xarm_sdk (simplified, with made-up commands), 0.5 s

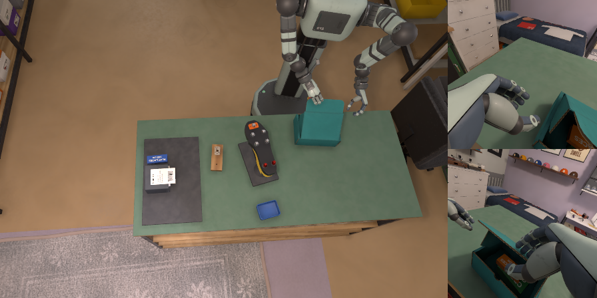R 456 1 211, -5 55 -83, 92 36 18, 29, tips 12 18 104, 18 60 106, 4 60 105, -10 61 102. L 467 190 148, 60 -47 -65, -44 -87 22, 30, tips 12 -18 104, 18 -60 106, 3 -60 105, -10 -60 102. Base. Camera 1338 -398 1492, -39 -1 -92, -14 99 5
right.set_servo_cartesian([455.9, 1.3, 211.0, 167.8, -31.6, 117.7])
right.set_gripper_position(310)
right.move_thumb(12.3, 18.4, 104.4)
right.move_index(17.8, 60.4, 105.6)
right.move_middle(3.6, 60.4, 105.1)
right.move_ring(-10.0, 61.0, 102.4)
left.set_servo_cartesian([467.0, 189.9, 148.1, 161.0, -46.4, -12.6])
left.set_gripper_position(315)
left.move_thumb(12.2, -17.5, 104.3)
left.move_index(18.1, -59.9, 105.9)
left.move_middle(3.2, -60.0, 105.4)
left.move_ring(-10.4, -60.3, 102.0)
base.move(0.0, 0.0, 0.0)

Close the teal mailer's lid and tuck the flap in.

right.set_servo_cartesian([455.0, 2.1, 211.2, 167.7, -31.5, 117.7])
right.move_thumb(12.3, 17.7, 104.8)
right.move_index(17.2, 60.7, 104.8)
right.move_middle(3.6, 60.5, 105.6)
right.move_ring(-10.0, 60.9, 102.3)
left.set_servo_cartesian([519.1, 225.6, 159.7, 158.1, -44.4, -23.3])
left.set_gripper_position(308)
left.move_thumb(13.1, -18.4, 104.9)
left.move_index(18.0, -59.6, 105.7)
left.move_middle(3.2, -60.4, 105.4)
left.move_ring(-10.3, -60.1, 102.0)
base.move(-0.1, -0.3, 0.0)
